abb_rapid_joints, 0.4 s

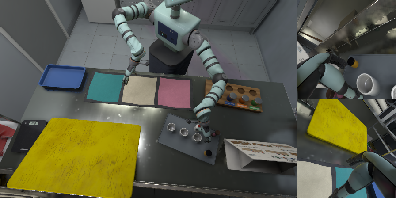R joints 117 28 -90 83 -130 86 -120, 559 62 194, 0 0 -100, 100 0 0, 81, tips 13 -10 103, 18 89 104, 3 90 105. L joints 45 76 -20 70 76 -108 104, 522 636 125, 0 0 -100, -27 -96 0, 73, tips 13 4 105, 17 -82 105, 3 -82 105. Torso joints 228. Base. Camera 906 530 1055, -33 -29 -90, -68 73 1
T_ROB_R: MoveAbsJ [117.3,28.2,-90.4,83.4,-129.9,86.0,-119.9], vmax, fine, tool0;
T_ROB_R: g_MoveTo 80.6;
T_ROB_R: Set_thumb [12.6,-10.3,103.3];
T_ROB_R: Set_index [17.8,89.0,104.3];
T_ROB_R: Set_middle [3.4,89.6,105.3];
T_ROB_L: MoveAbsJ [44.7,76.0,-19.6,70.3,75.9,-107.7,104.0], vmax, fine, tool0;
T_ROB_L: g_MoveTo 73.3;
T_ROB_L: Set_thumb [12.8,3.8,104.9];
T_ROB_L: Set_index [17.3,-82.1,105.3];
T_ROB_L: Set_middle [3.2,-82.2,105.3];
Set_torso [227.7];
Set_base [0.0,0.0,0.0];

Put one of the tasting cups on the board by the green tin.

T_ROB_R: MoveAbsJ [117.2,28.2,-90.4,83.3,-129.8,86.0,-120.0], vmax, fine, tool0;
T_ROB_L: MoveAbsJ [43.3,75.0,-20.0,70.1,74.0,-105.0,103.8], vmax, fine, tool0;
T_ROB_L: g_MoveTo 73.2;
T_ROB_L: Set_thumb [12.7,3.7,104.9];
T_ROB_L: Set_index [17.3,-82.5,104.6];
T_ROB_L: Set_middle [3.2,-82.6,105.4];
